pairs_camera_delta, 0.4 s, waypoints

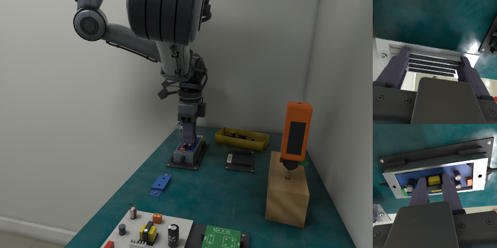R 10 46 774, 0 93 36, -24 35 -91, 25. L 7 -17 961, -2 95 30, -24 28 -93, 80. Base. Camera 326, 2 -95 -30

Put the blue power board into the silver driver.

R: position x=+0 y=+9 z=+4 rotation rx=-2.1 ry=-0.2 rz=+0.6 grip=-25 | L: position x=+0 y=+0 z=+0 grip=-10 | base forward=+0 left=+0 turn_left=+0.0
